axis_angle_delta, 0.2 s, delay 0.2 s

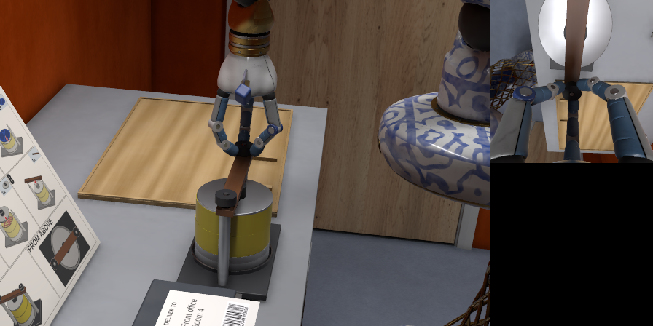R 445 316 954, 0 0 -100, 90 -44 0, 23, tips 0 -19 145, 19 7 146, -14 12 146. Base. Camera 310 1409 1459, 11 -89 -44, -99 -14 5

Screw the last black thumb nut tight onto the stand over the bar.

position: 0.0 0.0 0.0; rotation: -0.03 0.01 1.00 1.1; gripper: 2.4; thumb: 0.0 -0.1 0.0; index: 0.0 0.2 0.0; middle: -0.1 0.0 0.0
base: 0.0 0.0 0.0
